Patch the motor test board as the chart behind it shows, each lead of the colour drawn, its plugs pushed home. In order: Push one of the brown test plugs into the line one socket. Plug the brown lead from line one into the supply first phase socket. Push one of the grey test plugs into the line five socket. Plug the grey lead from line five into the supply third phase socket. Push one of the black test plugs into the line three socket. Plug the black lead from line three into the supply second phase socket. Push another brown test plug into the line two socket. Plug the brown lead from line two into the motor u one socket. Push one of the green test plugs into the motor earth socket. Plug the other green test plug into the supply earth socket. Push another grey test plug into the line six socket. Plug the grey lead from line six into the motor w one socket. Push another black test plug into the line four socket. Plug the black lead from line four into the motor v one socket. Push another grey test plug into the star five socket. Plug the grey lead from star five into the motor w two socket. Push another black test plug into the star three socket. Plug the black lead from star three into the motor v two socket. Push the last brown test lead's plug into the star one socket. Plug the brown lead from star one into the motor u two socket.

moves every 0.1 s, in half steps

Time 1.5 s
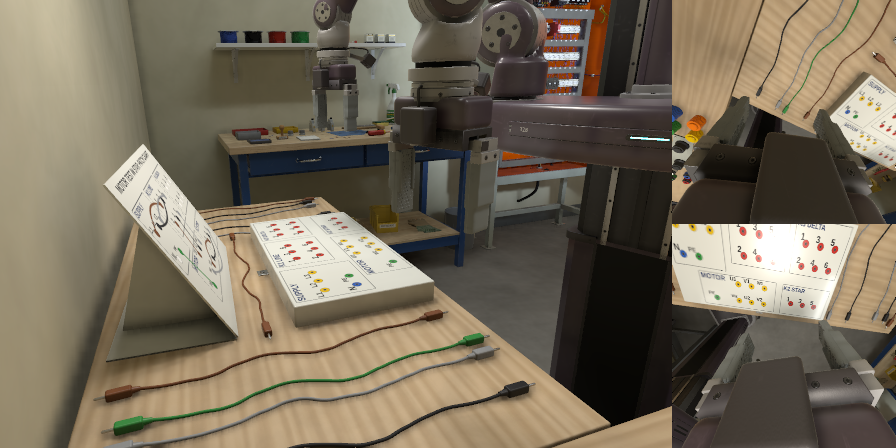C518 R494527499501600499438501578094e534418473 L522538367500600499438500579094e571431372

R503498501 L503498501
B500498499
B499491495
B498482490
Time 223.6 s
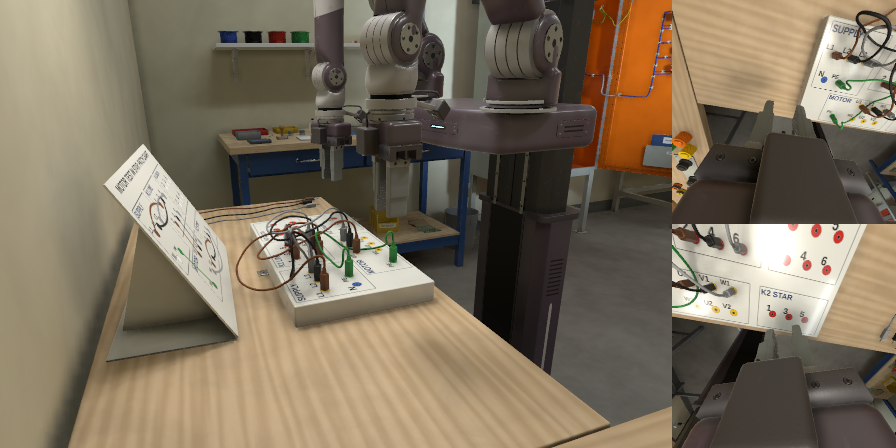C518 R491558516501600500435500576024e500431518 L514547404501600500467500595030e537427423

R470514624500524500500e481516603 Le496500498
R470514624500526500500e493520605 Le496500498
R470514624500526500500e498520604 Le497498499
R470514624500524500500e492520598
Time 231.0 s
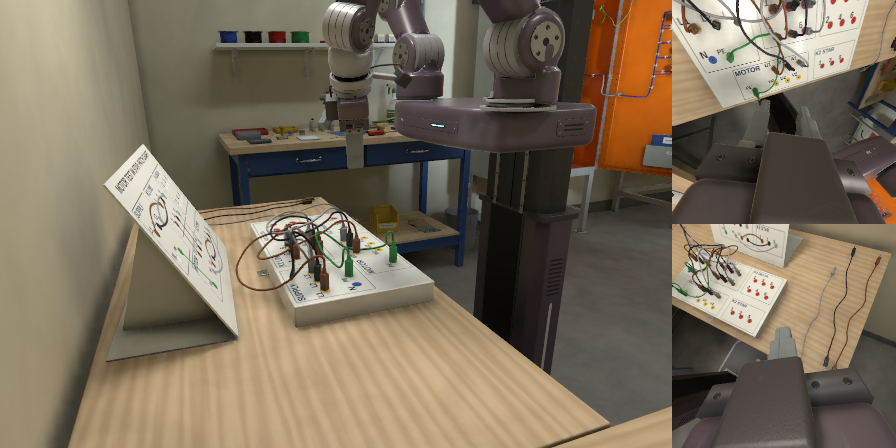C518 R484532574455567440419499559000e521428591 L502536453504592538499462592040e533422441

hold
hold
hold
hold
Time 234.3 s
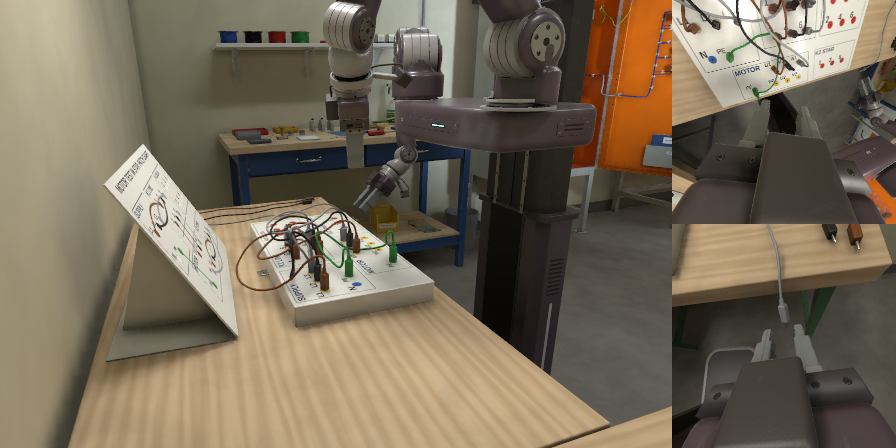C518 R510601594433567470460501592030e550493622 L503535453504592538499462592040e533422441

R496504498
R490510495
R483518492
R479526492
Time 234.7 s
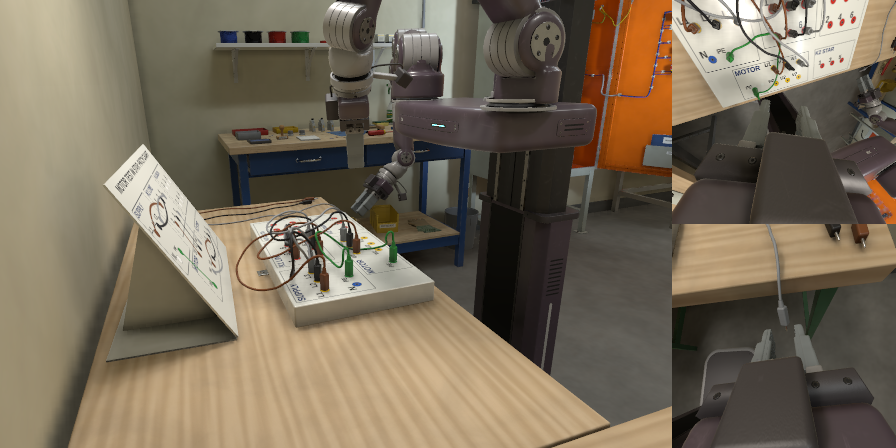C518 R507604593433567470460501591030e548496621 L503535453504592538499462592040e533422441

R478528490
R478524490
R482518490
R486514492
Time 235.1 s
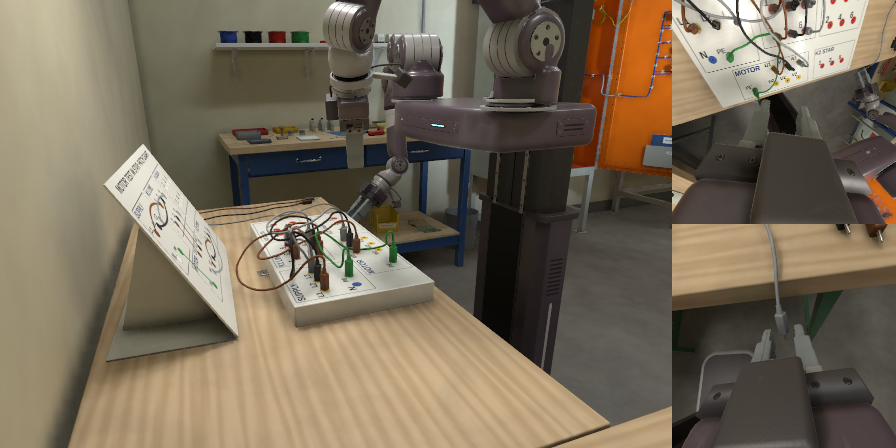C518 R503609591433567470460501591030e542501620 L503535453504592538499462592040e533422441

R490510495
R492506495
hold
hold
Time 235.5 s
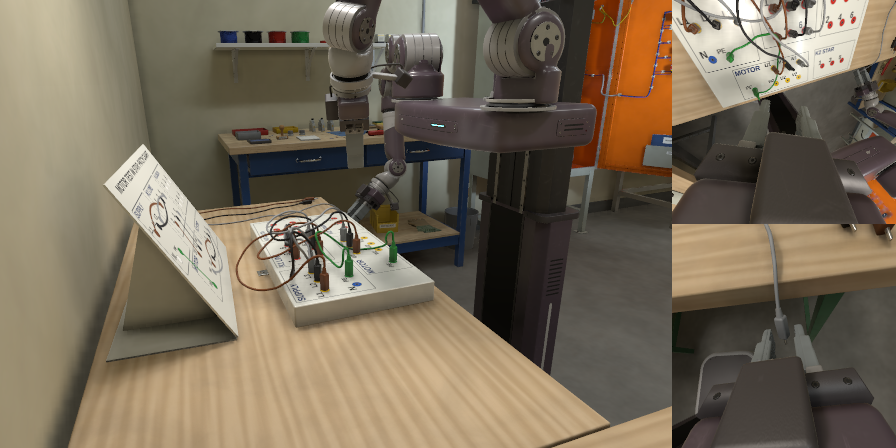C518 R501611590433568470460501592030e540503620 L503535453504592538499462592040e533422441

hold
R502498499500500500470
hold
hold
hold
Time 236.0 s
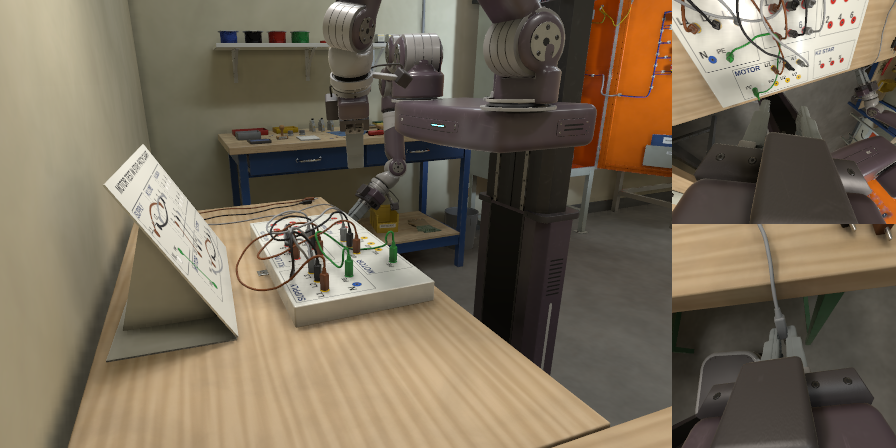C518 R501611590433568470460501592012e540503620 L503535453504592538499462592040e533422441

hold
hold
R501486497 L501498502
R501472497 L500496504502502499500
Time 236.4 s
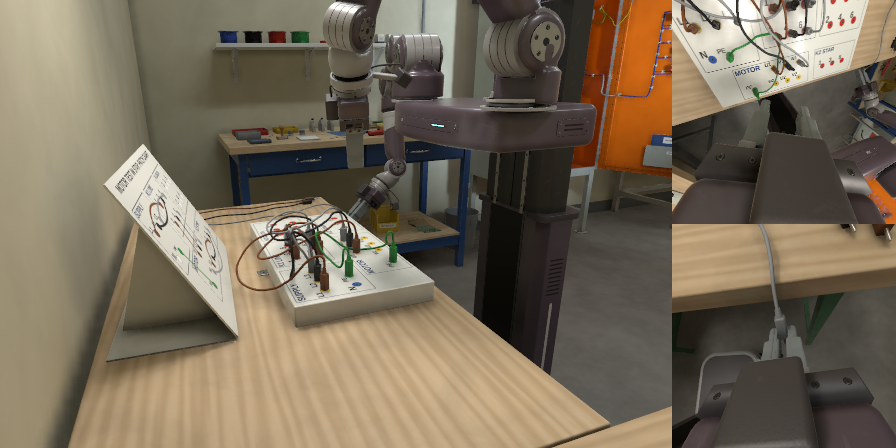C518 R501610590433568470460501592012e540502620 L503535453504592538499462592040e533422441

R499450498498500501500 L498496513503504501500
R495430496493500504500 L497494518505504501500
R489410493490496506500 L496492524507504500500
R481398488488492507500 L493492527508506502500
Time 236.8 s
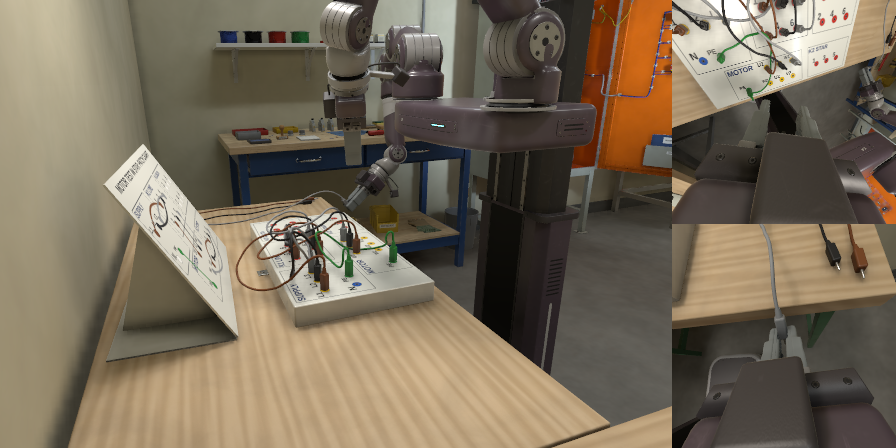C518 R500596590432566467459503591012e539490621 L502534457506591541502459591040e532422443

R476394484488488507500 L494492529508506502500
R472392482488482507500 L494490529508506502500
R471392483490478506500 L494490529510506501500
R471394483493476504500 L494490529510508501500
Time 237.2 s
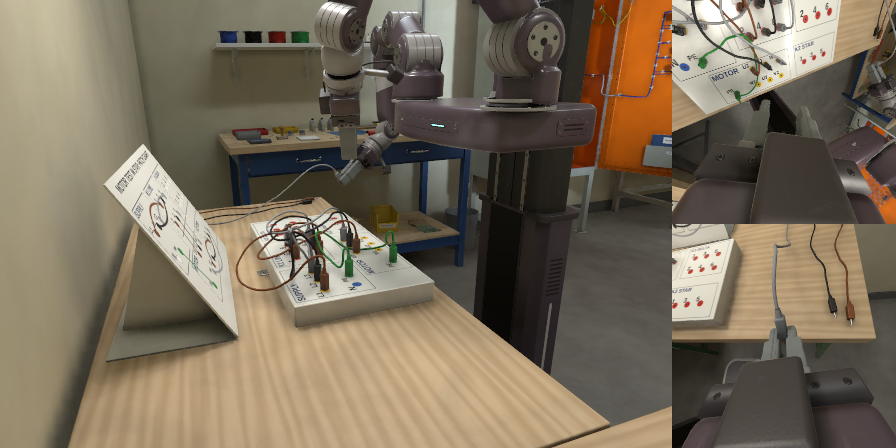C518 R495574587434561455449508586012e533470619 L500533464507589546507454588040e531422445

R472394482499474503500 L494492529507506500500
R474394481501472502500 L496492528507506500500
R475394482505470501500 L496492528510506501500
R475396482508470502500 L496490528510506501500
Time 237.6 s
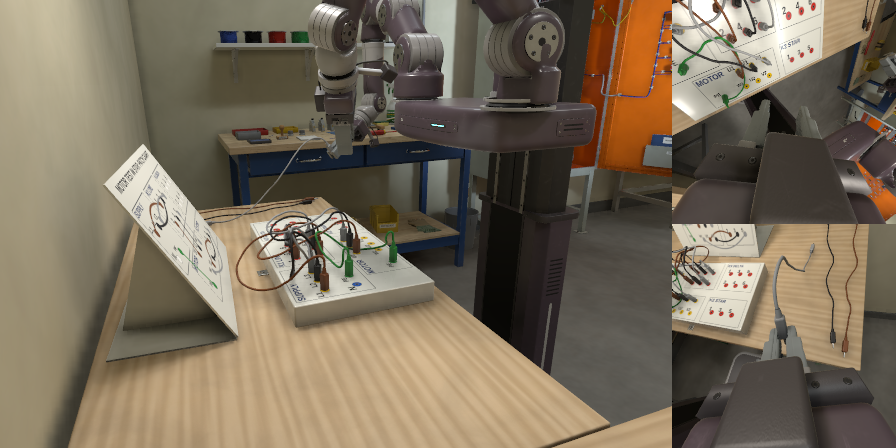C518 R489553584444561445434506575012e525448609 L499531470509586550511449585040e530423447

R476398480510472501500 L496490528508506502500
R479408473510472501500 L496492528508506502500
R486432454507474500500 L497494525507506500500
R493458431503476501500 L495498522505504501500
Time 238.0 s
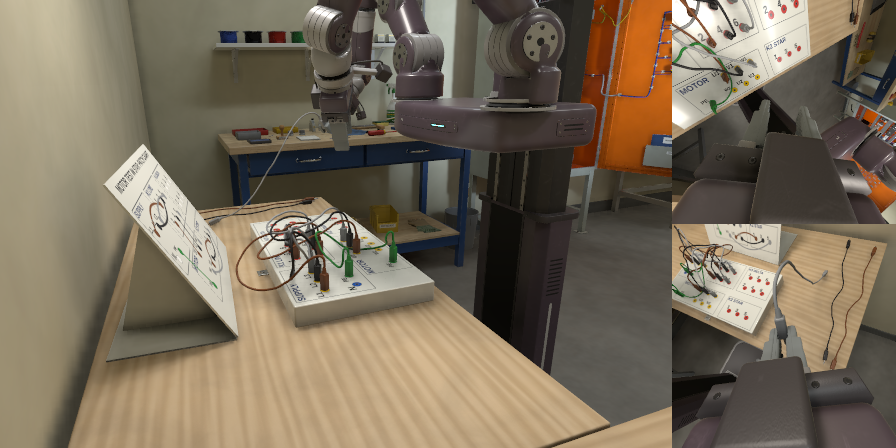C518 R485536579453565440422501562012e521431594 L498530476510583554515445582040e528424449

R501488406501478502500 L496502516
R507510385498480504500 L497506511503500501500
R512522373495482503500 L496510509
R514526370494482501500 L496510509
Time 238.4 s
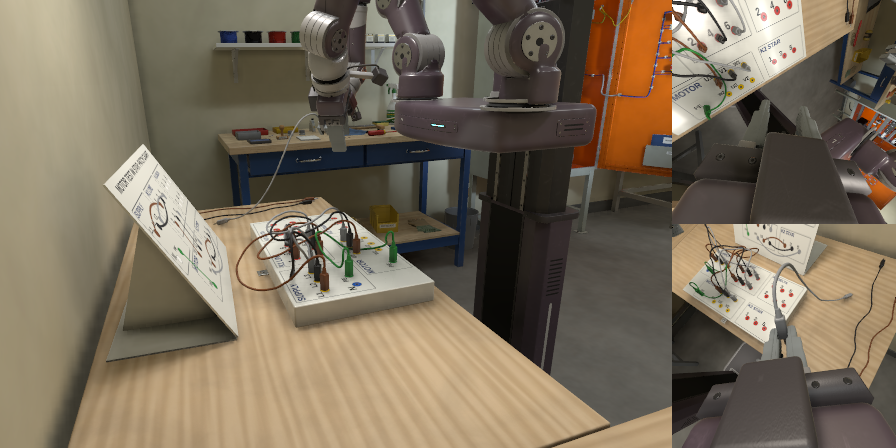C518 R485535559462565434413500550012e514430586 L496531479511582556516443581040e526425450

R516526369496482500500e443530453 L495510508e493504504
R517526370495482503500e440534440 L497510507500500500500e495504503
R517526370495482503500 L497512507e487510506
R517526370495482503500 L498512508
